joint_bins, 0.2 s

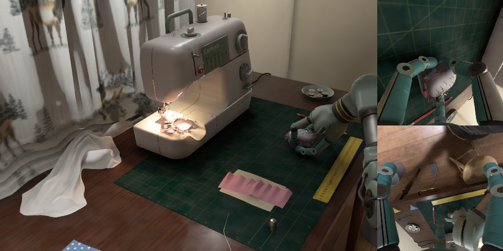R joints 101 26 -86 109 -117 117 134, 441 -83 977, 0 0 -100, 0 100 0, 142, tips 0 -82 147, 71 41 147, -71 41 147. L joints 39 -10 -14 78 109 116 45, 652 174 774, 47 44 -77, 10 84 54, 58, tips 0 15 146, 13 -7 147, -71 -41 144. Torso joints 291. Camera -212 590 1348, 86 -12 -49, -16 -99 -3

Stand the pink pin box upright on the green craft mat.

128 128 128 128 128 128 128 255 128 128 128 128 128 128 128 128 128 128 128 128 128 128 128 128 113 128 128 128 128 128 128 125 126 127 128
